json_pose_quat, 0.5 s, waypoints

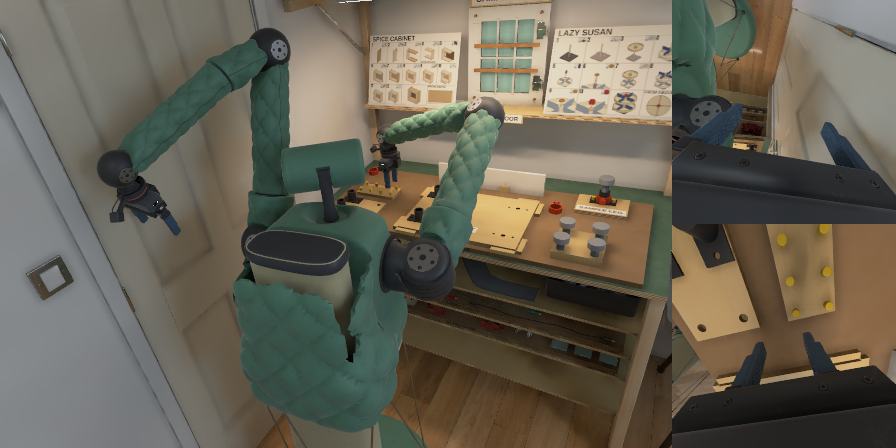R 799 126 114, 0 0 -100, 99 -12 0, 52. L -120 427 426, 32 12 -94, 6 99 15, 110. Base. Camera -825 -530 991, 74 44 -51, 43 -89 -14
{"right": {"position": [0.799, 0.126, 0.114], "rotation": [0.002, 0.750, 0.662, 0.000], "gripper": 0.052}, "left": {"position": [-0.120, 0.427, 0.426], "rotation": [0.162, 0.042, 0.984, 0.067], "gripper": 0.110}, "base": [0.000, 0.000, 0.000]}

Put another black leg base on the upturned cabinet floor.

{"right": {"position": [0.750, 0.297, 0.105], "rotation": [0.001, 0.750, 0.662, 0.001]}, "left": {"position": [-0.120, 0.426, 0.426]}}
